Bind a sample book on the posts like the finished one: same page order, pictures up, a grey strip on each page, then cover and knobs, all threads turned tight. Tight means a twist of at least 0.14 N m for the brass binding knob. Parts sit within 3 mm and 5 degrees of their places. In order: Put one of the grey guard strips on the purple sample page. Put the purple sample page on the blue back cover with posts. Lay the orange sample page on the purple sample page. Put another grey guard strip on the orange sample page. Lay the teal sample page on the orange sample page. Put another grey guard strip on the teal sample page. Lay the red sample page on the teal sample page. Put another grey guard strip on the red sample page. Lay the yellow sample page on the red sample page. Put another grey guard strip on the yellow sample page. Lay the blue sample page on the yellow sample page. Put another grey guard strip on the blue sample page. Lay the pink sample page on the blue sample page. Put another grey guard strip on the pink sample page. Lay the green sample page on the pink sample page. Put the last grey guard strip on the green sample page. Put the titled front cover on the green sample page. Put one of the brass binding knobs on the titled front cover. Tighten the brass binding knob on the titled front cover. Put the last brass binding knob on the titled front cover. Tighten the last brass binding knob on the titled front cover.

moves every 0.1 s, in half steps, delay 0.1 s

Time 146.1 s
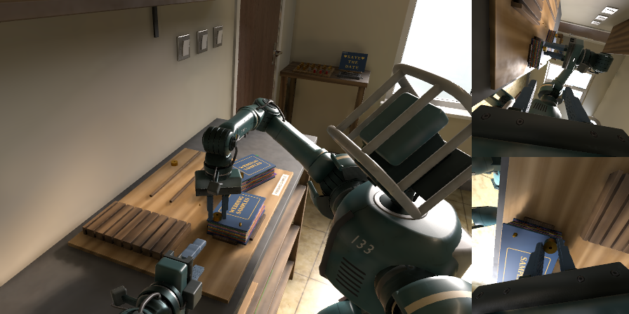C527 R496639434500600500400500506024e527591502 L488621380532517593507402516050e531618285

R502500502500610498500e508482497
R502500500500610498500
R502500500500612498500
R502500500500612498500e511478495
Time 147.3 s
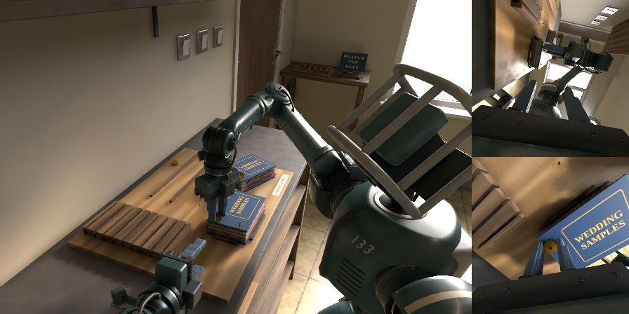C527 R496639434500600500584500554024e534577498 L488621380532517593507402516050e531618285

R500500502500604500500e514476488
R500500502500564500500
R500500502500524500500
hold
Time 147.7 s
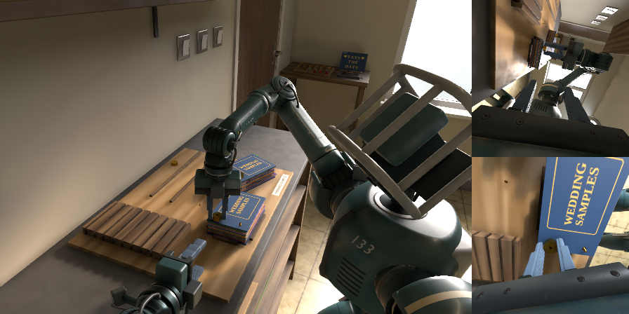C527 R496639434500600500600500497024e536574497 L489621380532517593507402516050e531618285

hold
R500500500500452500510
R500500500500406500508
R500500500500388500500
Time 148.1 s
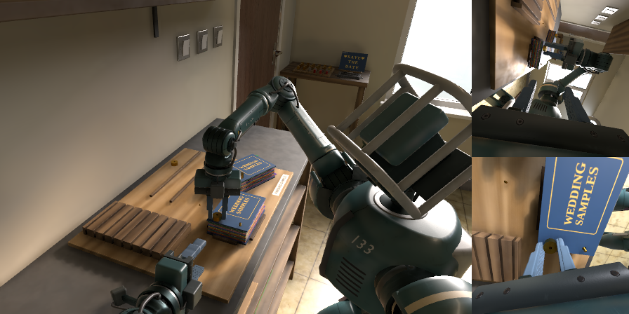C527 R496639434500600500598500520031e534577498 L489621380532518593507402516050e531618285

R500500500500388500500e489520507
R500500500500388500500
R500500500500388500500
R500500500500390500500
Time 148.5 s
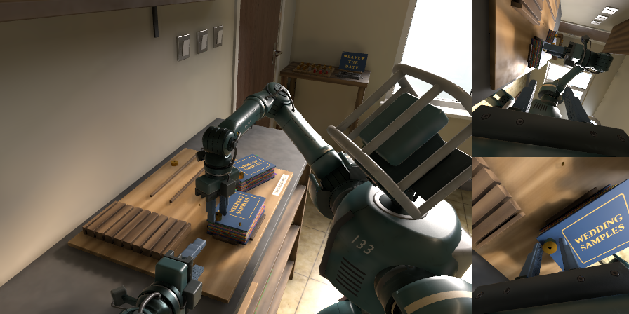C527 R496639434501600500551500586032e531582500 L489621380532518593507402516050e531618285

R500500500500390500500e489518505
R500500498500388500500
R500502500500388500500
R500502500500390500500e491518505
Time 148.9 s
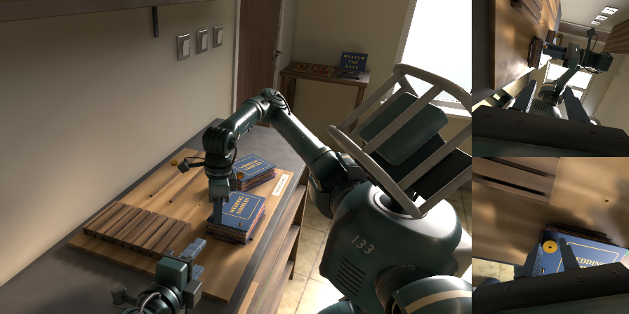C527 R496639434501600500470500595032e529587501 L489621380532518593507402516050e531618285

R500500500500390500500
R500498498500388500500
R500500500500388500500e493516503
R500500500498388500500
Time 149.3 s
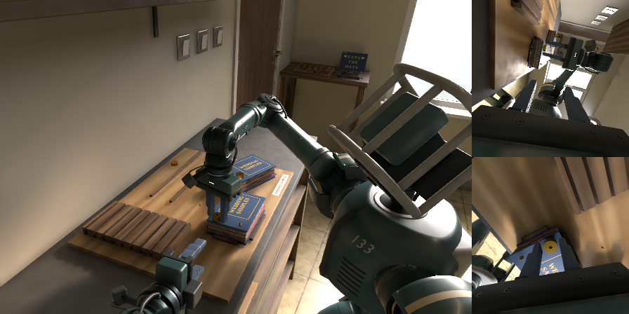C527 R496639434501600500409500542032e527590501 L488621380532518593507402516050e531618285

R500500500500388500500
R500500500500388500500e494514501
R500500500500390500500
R500500500500390500500
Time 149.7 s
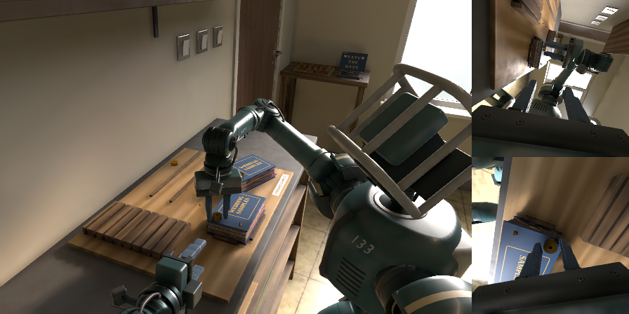C527 R496639434500600500408501460032e525594502 L488621380532518593507402516050e531618285

R500502500500390500500e492516501
R500500500500390500500
R500500498500388500500
R500500500500388500500e494514499
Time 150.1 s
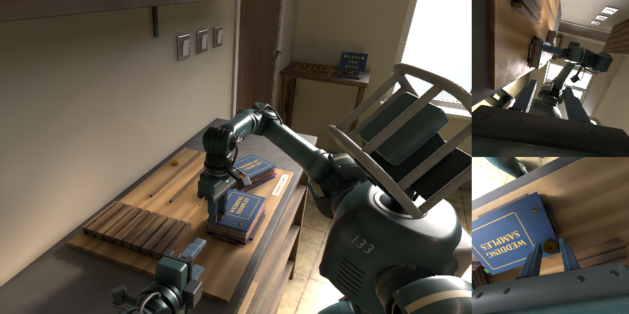C527 R496639434500600500458500409032e524597502 L489621380532518593507402516050e531618285

R500500500500388500500
R500500500500390500500e496510499
R500500500500404500486
R500500500500482500500
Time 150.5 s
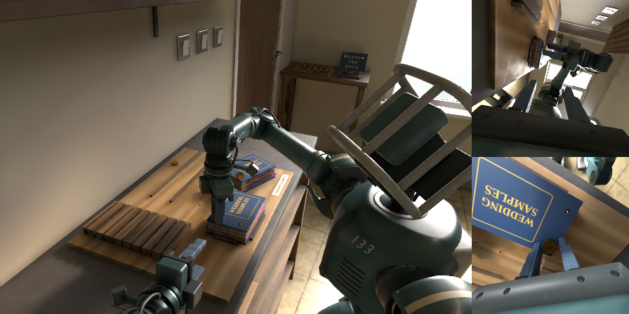C527 R496639434500600500540500408032e523600502 L489621380532518593507402516050e531618285

R500500500500566500500
R500500498500604500500e506484501
R500500500500610500500
R500500500500612498493
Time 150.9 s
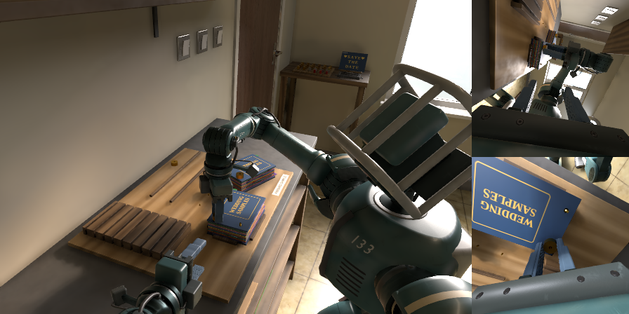C527 R496639434500600500504500400024e523598502 L489621380532518593507402516050e531618285

R500500500500612498504e508482499
R500500500500612500500
R500500500500612500500
R500500500500612500500e508482499
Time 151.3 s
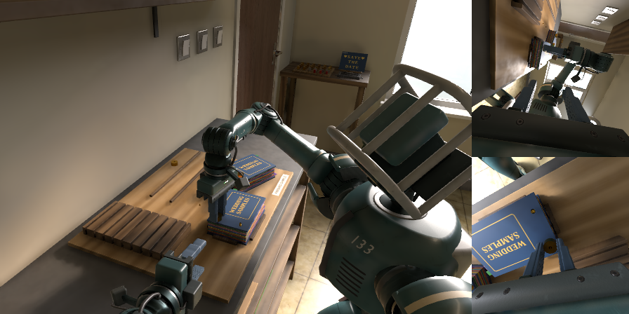C527 R496639434501600500437500423023e525595502 L489621380532518593507402516050e531618285

R500500500502610500500
R500500500502610500500
R500500500500612500500e508482499
R500500500500612500500
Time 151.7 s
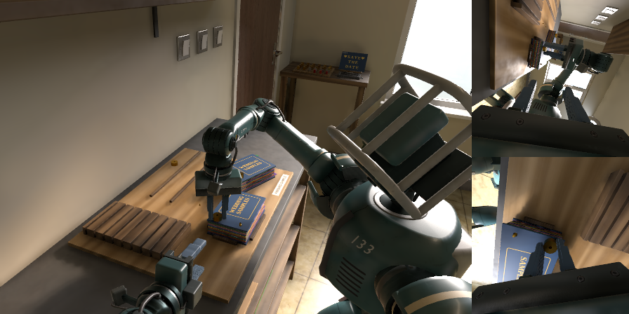C527 R496639434501600500400501506023e527591501 L488621380532518593507402516050e531618285

R500500500500608500500
R500500500500588500500
R500500500500566500500e508484497
R500500500500556500500
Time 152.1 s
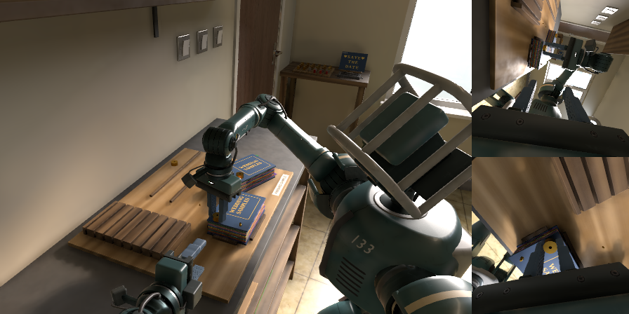C527 R496639434500600500425500566023e528589501 L489621380532518593507402516050e531618285

R500500500500556500500
R500500500500556500500
R500500500500556500500
R500500500500556500500
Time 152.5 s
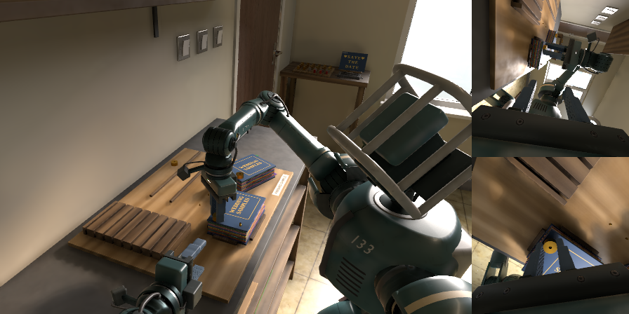C527 R496639434500600500464500593023e529586501 L489621380532518593507402516050e531618285

R500500500500554500500
R500500500500554500500e507486497
R500500500500556500500
R500500500500556500500
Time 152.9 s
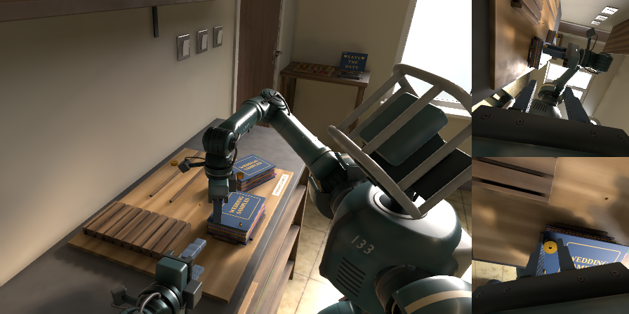C527 R496639434500600500505500600023e530584500 L488621380532518593507402516050e531618285

R500500502500554500500
R500500502500554500504
R500500500500554500500
R500500500500542500500e507486495
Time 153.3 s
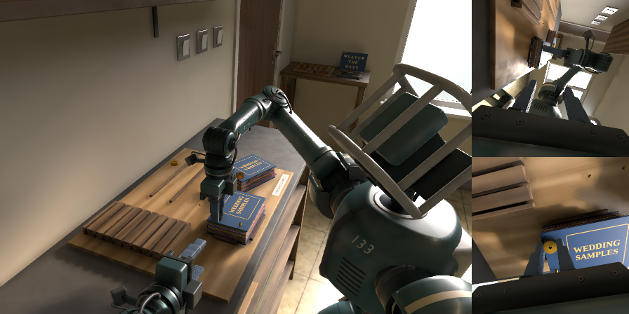C527 R496639434500600500540500592023e531582500 L488621380532518593507402516050e531618285

R500500500500494500500
hold
hold
hold
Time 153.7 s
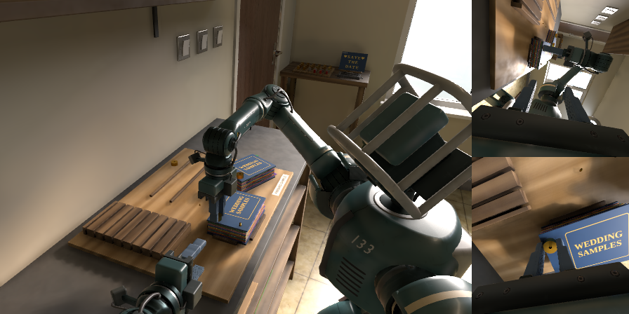C527 R496639434500600500547500588022e532581500 L489621380532518593507402516050e531618285

hold
R500500500500512500500
R500500500500522500500
R500500500500518500500
hold
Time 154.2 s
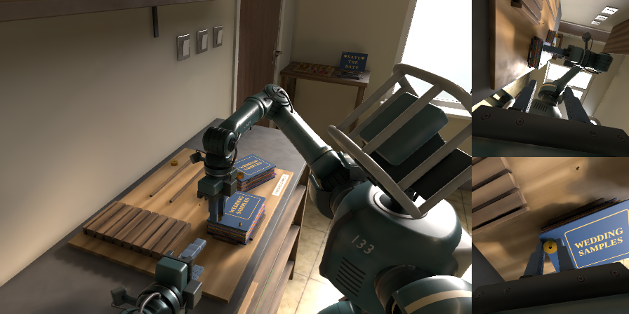C527 R496639434500600500553500585022e532581499 L488621380532518593507402516050e531618285

hold
R500500500500502500511
hold
hold
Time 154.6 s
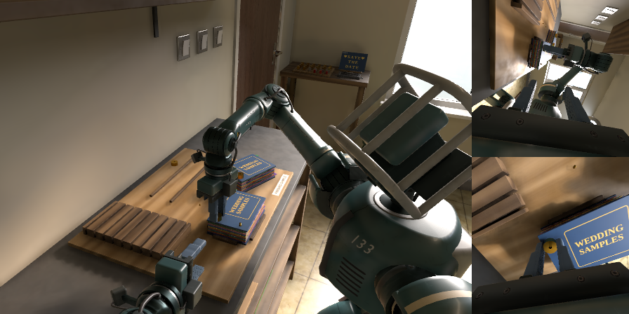C527 R496639434500600500556500583025e532581499 L488621380532518593507402516050e531618285

hold
R500496500
R500480502
R497466508500496500500
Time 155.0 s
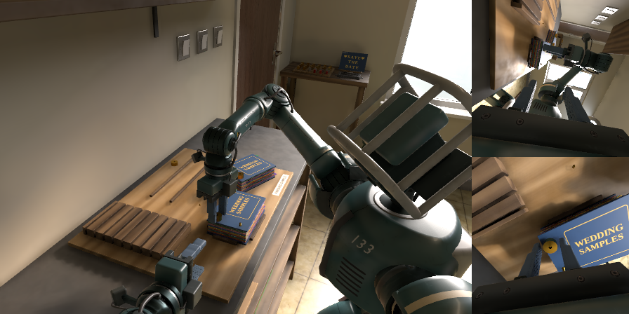C527 R496639434500600500556500583033e532581499 L488621380532518593507402516050e531618285

R483472532500484500500
R471488559500472500500
R465500572500464500500
R463506574500462500500
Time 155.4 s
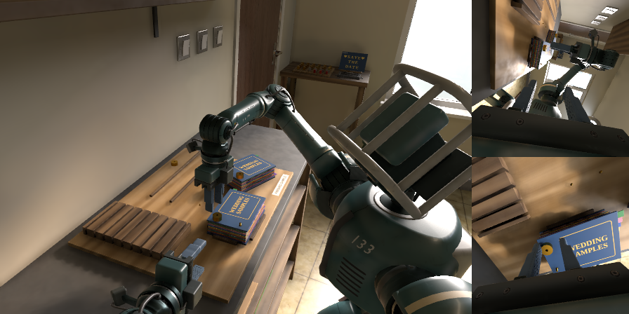C527 R491633443500600500544500590033e535585505 L488621380532518593507402516050e531618285

R463508574502464500500
R465508574502464500500
R465508574500462500500
R463508574500462502500
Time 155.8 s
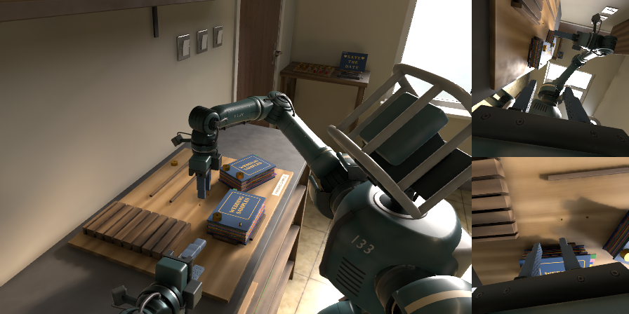C527 R484635459501600500517500599033e537591511 L489621380532518593507402516050e531618285

R463508574502464502500e508516513
R464508572502464500500e507510509
R464506572502462500500
R465508574502462500500
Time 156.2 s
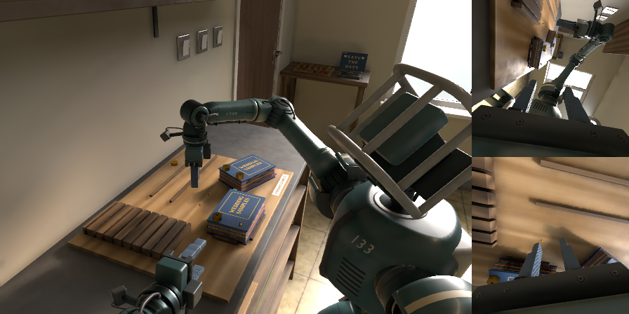C527 R476637475500600500489500599033e539595513 L489621380532518593507402516050e531618285

R465508574500462500500
R463508574500464502500
R464508572502464502500
R464508572502462500500
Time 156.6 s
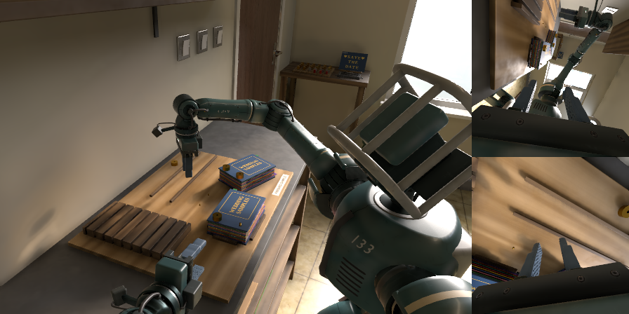C527 R469639489500600499466501594033e538597514 L488621380532518593507402516050e531618285

R464508572502462500500
R463508574502462500500
R463508574502462500500
R463508574500464500500e471500474
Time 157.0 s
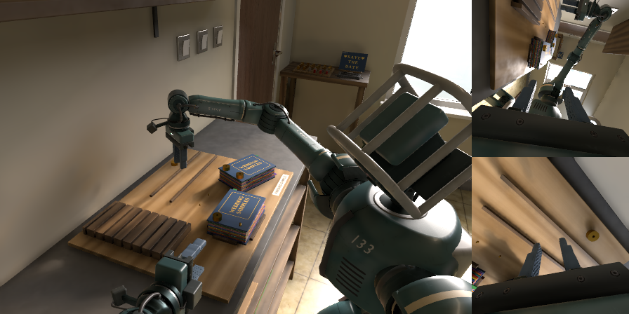C527 R461640505501600500441500581033e534599512 L489621380532518593507402516050e531618285

R464508572500464502500e462500468
R466508568502464502500
R475520549502474500500
R486528526502486500500
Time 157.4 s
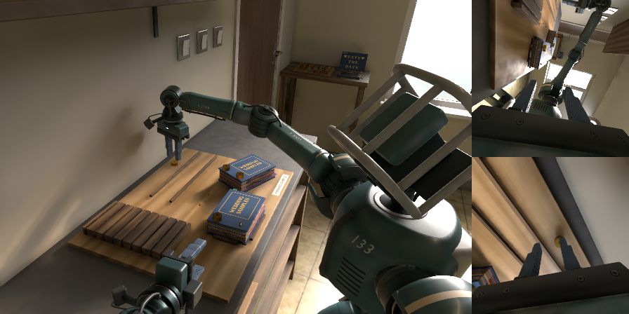C527 R454642521500600499422500562033e526600505 L489621380532518593507402516050e531618285

R494518511502494500500
R497506504
hold
hold
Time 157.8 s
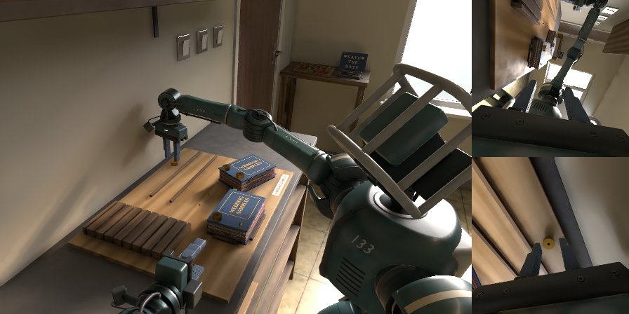C527 R452646525500600500418500557033e523602503 L489621380532518593507402516050e531618285

R500510498
R503522496
R502528498
R502524500
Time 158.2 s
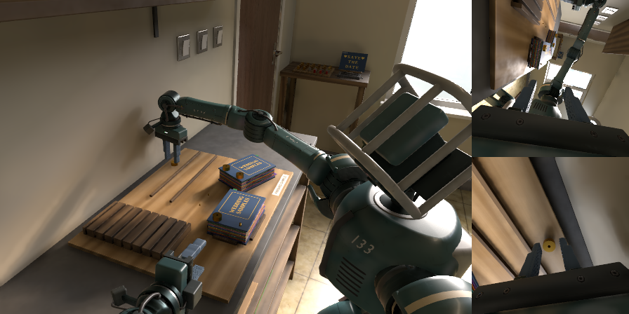C527 R452648524500600500418500557033e524603504 L488621380532518593507402516050e531618285

R500514500
hold
hold
R500498500498498500484
